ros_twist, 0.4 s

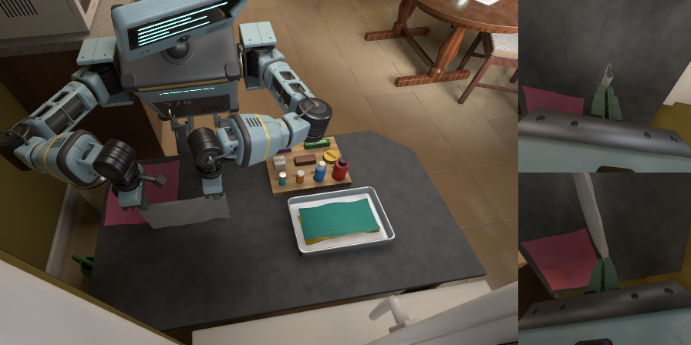R 506 -152 191, 0 -1 -100, 100 -1 0, 3. L 505 52 191, 1 0 -100, 100 0 1, 3. Base. Camera 968 112 925, -58 8 -81, 16 99 -1

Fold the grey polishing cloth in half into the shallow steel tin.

right_twist: {linear: {x: 0.000, y: 0.000, z: 0.000}, angular: {x: 0.00, y: 0.00, z: 0.00}}
right_gripper: {position: 0.003}
left_twist: {linear: {x: 0.000, y: 0.000, z: 0.000}, angular: {x: 0.00, y: 0.00, z: 0.00}}
left_gripper: {position: 0.003}
cmd_vel: {linear: {x: -0.003, y: 0.144}, angular: {z: -0.002}}
